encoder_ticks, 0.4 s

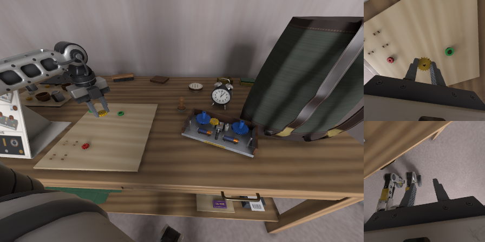R joints 129 73 -109 124 109 -98 42, 329 -290 946, 0 0 -100, 16 -99 0, 44. L joints 96 94 -90 100 -90 95 -95, 337 511 865, 1 0 -100, 98 -19 1, 30. Torso joints 291. Base. Head 27 41. Camera 115 38 1172, 67 34 -66, 45 -89 0
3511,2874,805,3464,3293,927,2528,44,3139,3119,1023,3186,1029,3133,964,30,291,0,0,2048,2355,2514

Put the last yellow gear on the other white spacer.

3511,2874,805,3464,3293,927,2528,44,3140,2995,1069,3251,1061,3177,1155,24,291,0,0,2048,2354,2514
